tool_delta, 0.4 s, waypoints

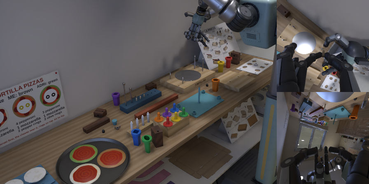R 325 670 1981, -30 27 -92, 92 33 -20, 28, tips 0 -24 129, 23 102 129, 0 22 131, -23 103 129. L 328 614 1964, -23 92 32, 30 -25 92, 3, tips 0 12 144, 23 -77 145, 0 -9 146, -23 -78 145. Base. Camera 949, -4 47 88, 100 8 0

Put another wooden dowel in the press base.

R492529491500500500501t500500500i500500500m500500500r500499500 L500501501500500500497t500494498i500500500m500510496r500500500 B500500500
